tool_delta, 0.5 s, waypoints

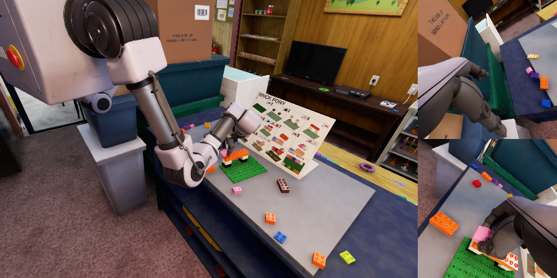R 106 535 750, 0 100 0, -47 0 88, 25, tips 15 26 124, 22 66 126, 5 66 125, -12 43 56, -28 41 51. L -332 290 1068, 0 100 0, -56 0 -83, 96, tips 15 12 123, 26 -105 124, 5 -106 125, -16 -106 122, -40 -102 103. Base. Camera 642, 3 53 84, 100 -5 0

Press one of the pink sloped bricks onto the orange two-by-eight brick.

R499500509500500500486t505536485i498481494m500482492r500500500l500500500 L500500500 B500500500
